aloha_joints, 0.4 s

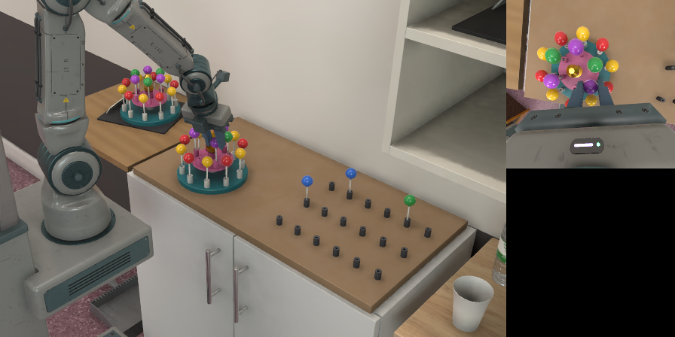R joints 17 0 -1 138 25 27 -55, 418 -74 146, 34 9 -94, 28 -96 1, 25. Torso joints 461. Base. Camera -565 -1136 976, 61 58 -53, 69 -72 1
[0.297, -0.003, -0.021, 2.415, 0.432, 0.466, -0.961, 0.23, 0.461, 0.000, 0.000, 0.000]

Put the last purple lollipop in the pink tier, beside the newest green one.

[0.297, -0.001, -0.021, 2.416, 0.434, 0.463, -0.963, 0.33, 0.461, 0.000, 0.000, 0.000]
